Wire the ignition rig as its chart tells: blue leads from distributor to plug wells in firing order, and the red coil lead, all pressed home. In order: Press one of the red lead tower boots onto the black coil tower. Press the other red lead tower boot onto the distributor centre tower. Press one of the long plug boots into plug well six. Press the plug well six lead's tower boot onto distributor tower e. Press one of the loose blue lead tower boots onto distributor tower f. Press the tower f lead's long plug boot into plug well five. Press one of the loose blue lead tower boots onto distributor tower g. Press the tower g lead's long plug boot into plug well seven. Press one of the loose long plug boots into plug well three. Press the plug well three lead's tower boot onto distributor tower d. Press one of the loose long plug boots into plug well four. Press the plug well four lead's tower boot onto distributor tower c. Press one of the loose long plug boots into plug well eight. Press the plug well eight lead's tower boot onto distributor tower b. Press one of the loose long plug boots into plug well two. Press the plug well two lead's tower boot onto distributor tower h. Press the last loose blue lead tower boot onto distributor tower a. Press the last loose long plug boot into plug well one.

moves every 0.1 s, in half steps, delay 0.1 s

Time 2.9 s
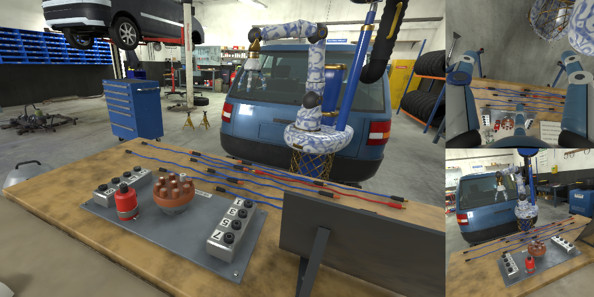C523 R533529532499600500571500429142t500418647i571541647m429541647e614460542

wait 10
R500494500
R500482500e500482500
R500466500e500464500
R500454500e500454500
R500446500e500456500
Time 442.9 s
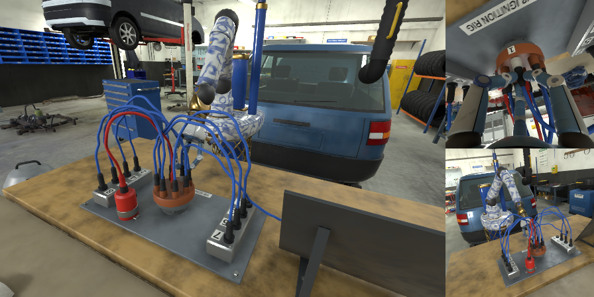C523 R466575386479581446530452417021t500482646i516509646m484510646e497463472

Rt500498500i503502500m495502501
R500496502i501500500
R497496508t500501500i499499500
R493492517m499500500
R488484532
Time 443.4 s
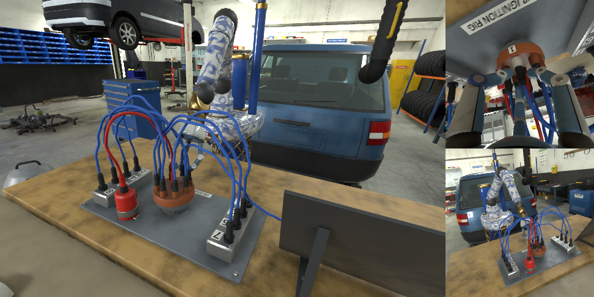C523 R466574387479581446530453417030t500478647i520511647m479512647e496462474

R485474548
R490464565m499498500
R498456577
R515454588m501499500
R528454592
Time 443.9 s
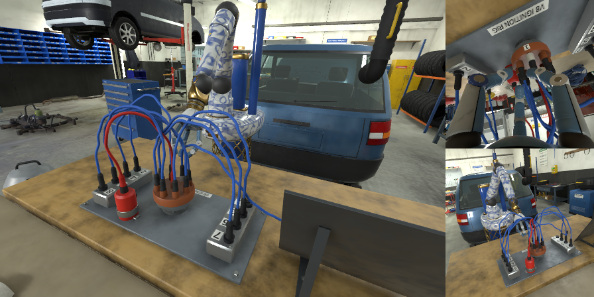C523 R464565403479581445530452418029t500478647i519511647m479511647e499451489

R535460590m502500500
R534466579m501500500
R526478558
R518488536
R509496518
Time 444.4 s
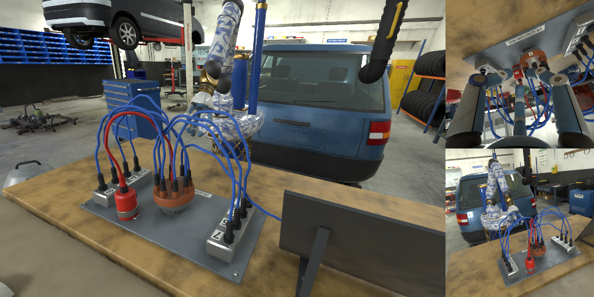C523 R472556422479581445530452418028t500478647i519511647m481511647e504444508

R503498507502500500500
hold
hold
B500501500
B504507500
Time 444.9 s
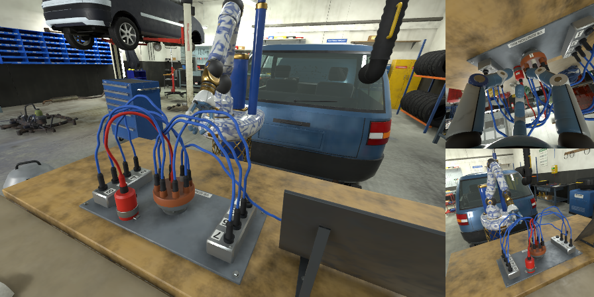C523 R473555424479581446530453417028t500478647i519511647m481511647e504443509

B510519500
B516532500
B521543500
R502500498 B525549501
B526552501
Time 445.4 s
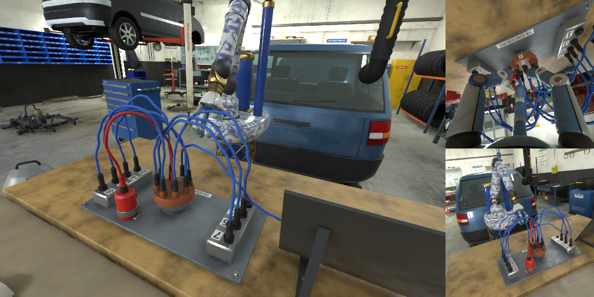C523 R484555411479581446530453417028t500478647i519511647m481511647e517443493

B525551500
B523546500
B519537500
B512524500
B505511500
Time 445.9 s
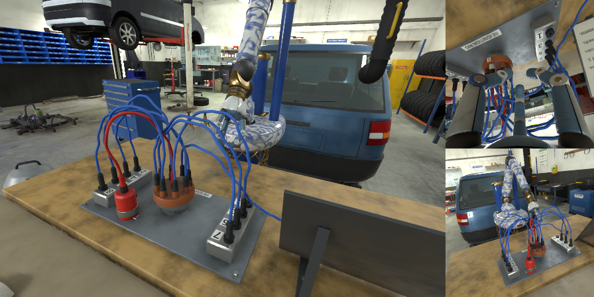C523 R501556390479581446531453417028t500478647i519511647m481511647e532443475

hold
hold
hold
hold
hold
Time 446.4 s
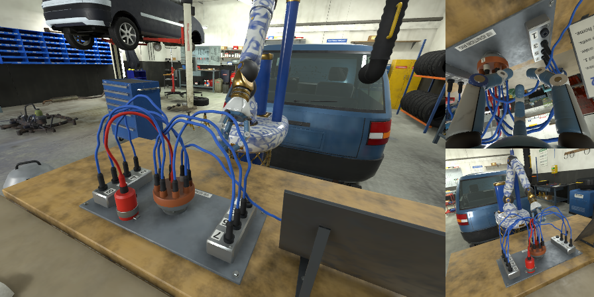C523 R502555389479581446531453417028t500478647i519511647m481511647e532443475

R507502497503504494500
R513504494504508489500
R518502491505510485500
R524502490507512481500
R528504489510514477500
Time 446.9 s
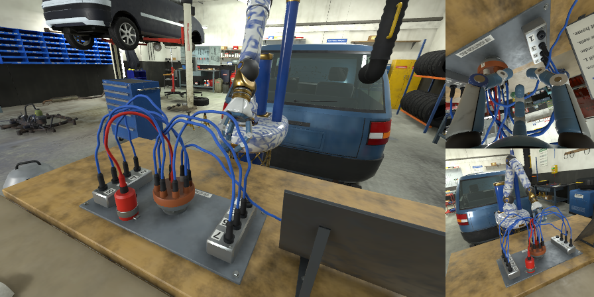C523 R504556388483585449521453414028t500478647i519511647m481511647e525443473

R542510481514520468500
R560514474520530457500
R571516468527538450500
R575516467532540449500
R573516464535542451500
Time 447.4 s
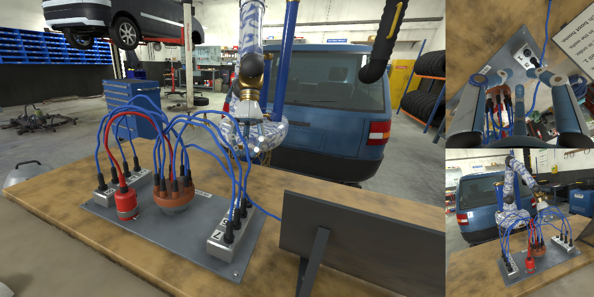C523 R518560382502594467483468407028t500478647i519511647m481511647e518447462

R571518464537542454500
R571520464540542458500
R571520466542544461500e486554420
R571520466545544463500
R569520466549542466500
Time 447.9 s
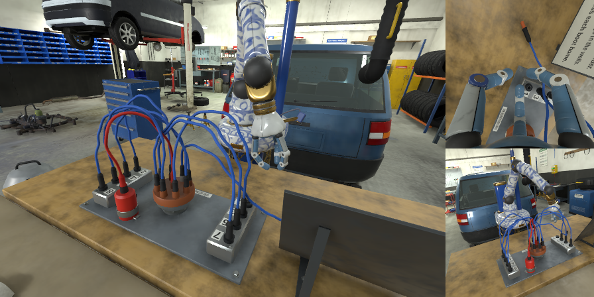C523 R538564373533594494443515419028t500478647i519511647m481511647e515460441

R567522465552540471500
R567524467551538475500
R558530470547532478500
R545538474542526483500
R530550479533520488500
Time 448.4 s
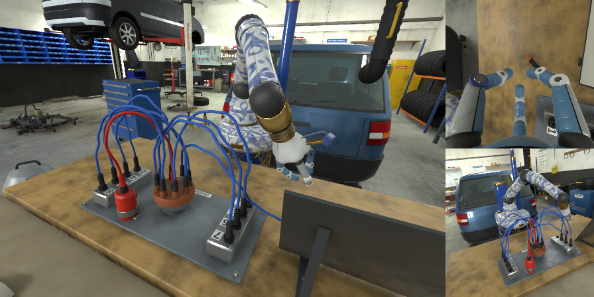C523 R556570364557580519431559458028t500478647i519511647m481511647e516482423

R517558487522514492500
R502564490511508496500
R491566492
R487560494
R489550496
